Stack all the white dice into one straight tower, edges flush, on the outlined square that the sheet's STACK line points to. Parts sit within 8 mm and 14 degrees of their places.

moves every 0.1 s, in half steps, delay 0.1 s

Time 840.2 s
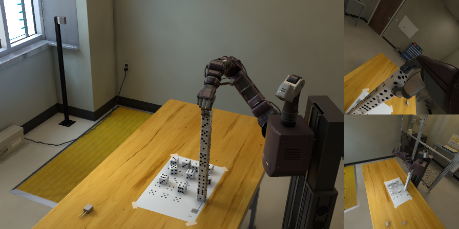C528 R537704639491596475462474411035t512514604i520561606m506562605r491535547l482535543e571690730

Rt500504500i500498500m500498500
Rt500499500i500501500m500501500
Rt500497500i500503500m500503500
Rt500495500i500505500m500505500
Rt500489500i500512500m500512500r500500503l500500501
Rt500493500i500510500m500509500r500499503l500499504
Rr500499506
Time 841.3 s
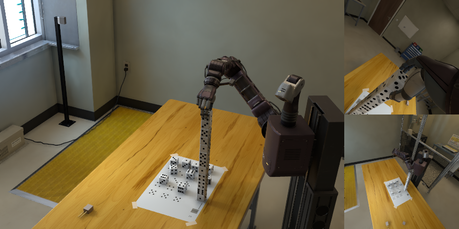C528 R537705639491596475462474411057t512504604i520574606m506573605r491534554l481534547e571690730

R494454503l500500501
R466456520503500499500l501500501e495492488
R439474539505500498500e486504492
R428516547506500497500l501500501e480522503
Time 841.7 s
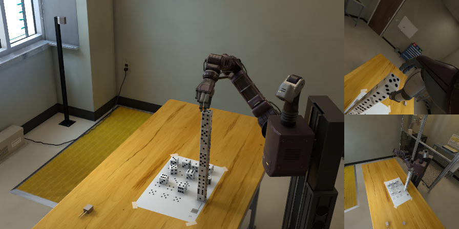C528 R532696643491597477462475411057t512504604i520574606m506573605r491534555l482534548e569689728

R432554544506500497500e480534512
R449580533508498498500e483540518
R462594522508500498500e487542520
R470600517507500499500l500499501e488542521
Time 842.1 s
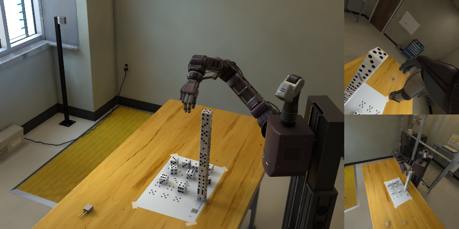C528 R518709652494598481463481409057t512504604i520574606m506573605r491534555l482534549e565697731

R472602517507500499500e489542519
R474600518505500498500e489540515
R474600518506500497500
R472602517508500498500
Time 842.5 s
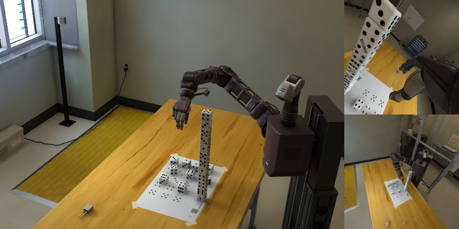C528 R512732657495599486462485409057t512504604i520574606m506573605r491534555l482533550e563706734

R473602515507500499500
R472602517505500498500e486538504
R474600518505500498500
R474600518507500499500
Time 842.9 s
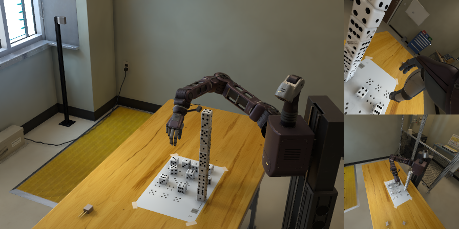C528 R506754661497600491462490408057t512504604i520574606m506573605r491534555l482533550e559715735

R472602517507500499500
R472600517506498497500e481540489
R472600517506500497500
R472600517507500499500
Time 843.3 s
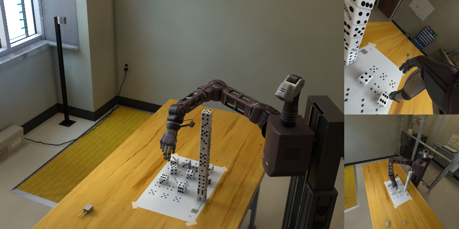C528 R500776665500600495463496407057t512504604i520574606m506573605r491534555l482533550e555725732

R475598516507500499500
R481582513
R489560508504500500500t500501500e492526489
R496532503e493510492
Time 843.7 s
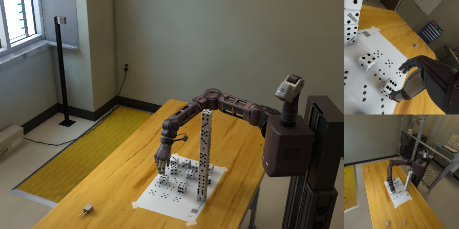C528 R495796669501600499463500407057t512504604i520574606m506573605r491534555l482533550e551734729

hold
hold
hold
hold
hold
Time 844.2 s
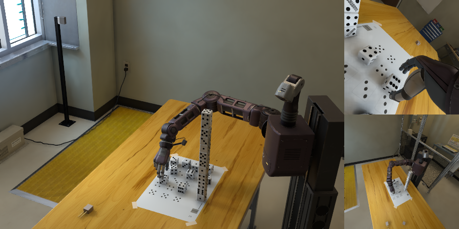C528 R494799669501600500463501407056t512505604i520574606m506573605r491534555l482533550e551734729

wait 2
R503496499
hold
R501498498
hold
R502510497t500505500i500496500m500495500
R502532497499500502500
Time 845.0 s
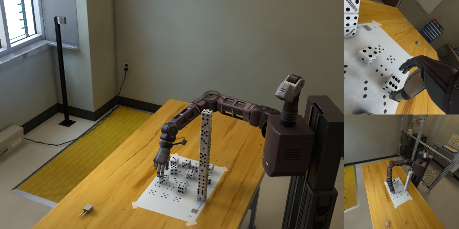C528 R494799669501600500463501407056t512505604i520574606m506573605r491534555l482533550e551735728

R501540498t500505500i500496500m500495500
R501530498t500505500i500496500m500495500
R504516497t500505500i500495500m500495500
R504506497i500495500m500495500
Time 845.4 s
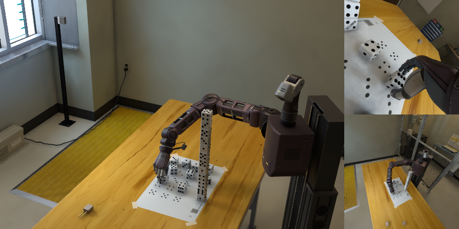C528 R494806669500600500463500407043t512511604i520568606m506566605r491534555l482533550e550739728

Rt500504500i500495500m500495500
Rt500504500i500494500m500495500
Rt500501500i500494500m500498500
Rt500499500i500494500m500501500
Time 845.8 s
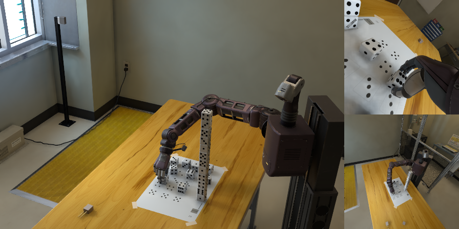C528 R494806669500600500463500407035t512514605i520562606m506562605r491534555l482533550e550739728

Rt501506499i500498499m500497499
Rt501513498i499496499m499495499r500500498l500501498
Rt502518497i499494498m499492498l501500498
R501496498t501516497r500500498l501500498
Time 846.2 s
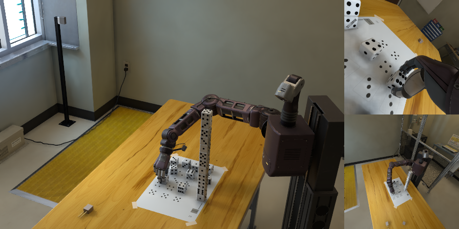C528 R494806669500600500463500407033t513515604i520561605m505561605r491534554l482533549e550739728

R501490498t501516497i499492498m500492498r500500498l501500498e500490500
R501482498r500500498e500480500
R503474499r500500498l500500498e500474500
R503464499e500466500
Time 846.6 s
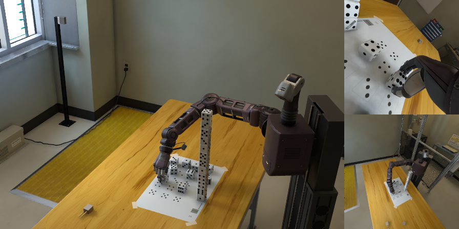C528 R494804669500600500463500407032t513515604i520561605m505561605r492534552l482533547e550735728

R501456498r500500498l500500498e500458500
R502452497e502456501
R504444497e503452504
R503446499t500516497r500501498l500501499e503452504
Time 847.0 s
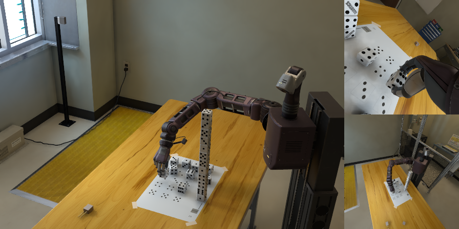C528 R494794669500600500463500407032t513515604i520561605m505561605r492534550l482533545e551725728

R501456498e500460500
R501460498e500462500
R501458498e500460500
R503460499r500501499l500501499e500460500
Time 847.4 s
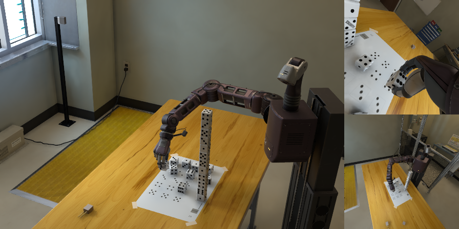C528 R494784669500600500463500407032t512515604i520561605m505561605r492535548l482534544e551716728

R504456497e502456501
R502452497e500454500
R501452498e502456501
R503454499e502456501
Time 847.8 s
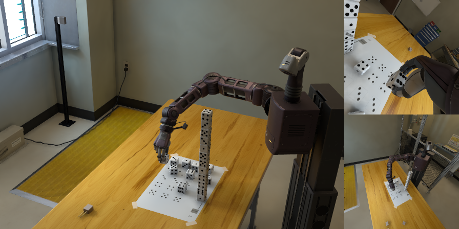C528 R494774669500600500463500407032t512515604i520561605m505561605r492536547l482535543e551706728

R503454499e502454501
R502452497e500454500
R502456497e500458500
R504460497e500462500
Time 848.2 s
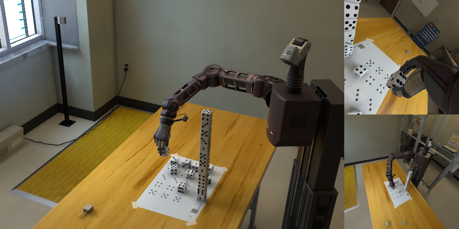C528 R494765669500600500463500407032t512515604i520561605m505561605r492536547l482535543e551696728

R503458499e502460501
R501452498e502456501
R501452498e500454500
R504454497e500456500
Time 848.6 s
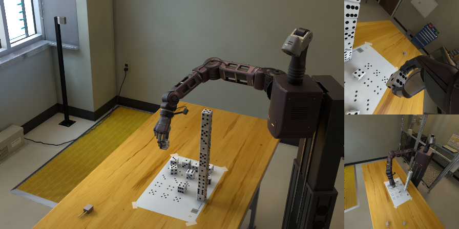C528 R494755669500600500463500407032t512515604i520561605m505561605r492536547l482535543e551687728

R504454497e502456501
R503454499e500456500
R501454498e500456500
R502458497e500458500
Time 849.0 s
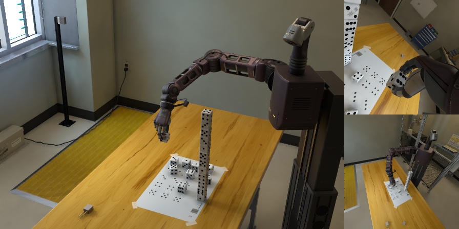C528 R494745669500600500463500407032t512515604i520561605m505561605r492536547l482535543e551677728

R504466497e500464500
R503472499e500470500
R501480498e500480500
Re502494501
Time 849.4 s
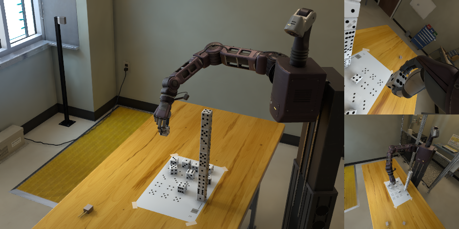C528 R494739669500600500463500407032t512515604i520561605m505561605r492536547l482535543e550671728

hold
hold
hold
hold
